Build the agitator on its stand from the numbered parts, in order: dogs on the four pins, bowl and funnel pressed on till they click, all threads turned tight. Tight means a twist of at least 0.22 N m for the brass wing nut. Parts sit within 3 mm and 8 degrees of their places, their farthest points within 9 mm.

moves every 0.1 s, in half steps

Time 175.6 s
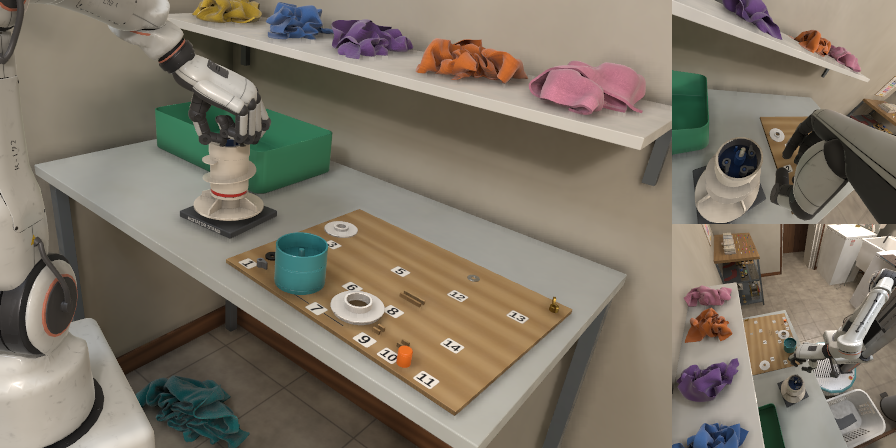C526 R462592515504598518600495505007t524546655i525588657m509562606r486557594l470556585e418511395

R507514486494536500500
R508514484493538502500
R508514484493538502500
R507516486493536502500
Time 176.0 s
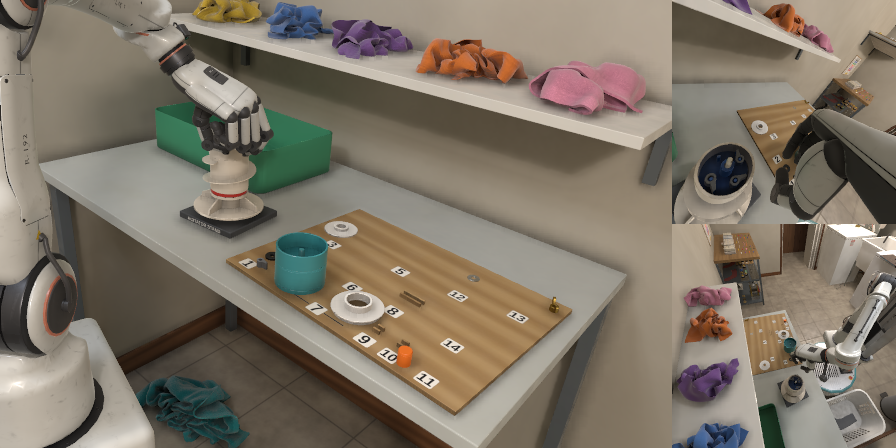C526 R464595512508599512597495477007t524546655i525588657m509562606r486557594l470556585e419511404

R507514486493536502500
R510514485493536502500
R510514485492536504500
R510516485494536504500
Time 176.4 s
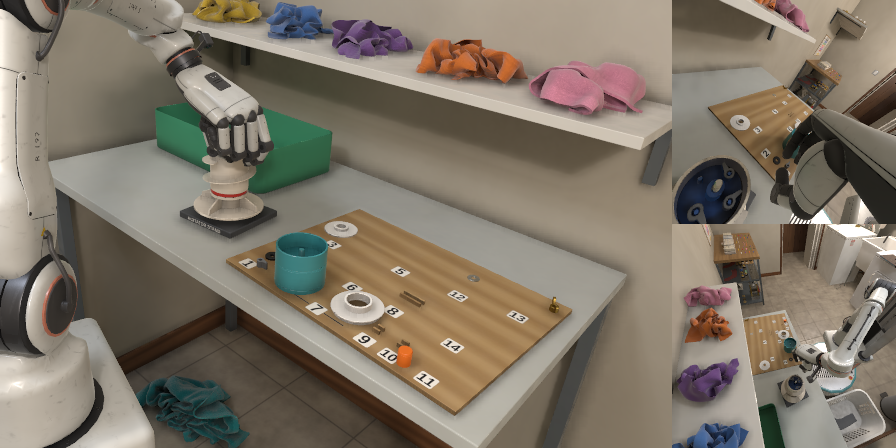C526 R466599508508600506588496452007t524546655i525588657m509562606r486557594l470556585e420514414

R510516485494536504500
R510514485494536504500
R510514485494536504500
R512514485497536503500
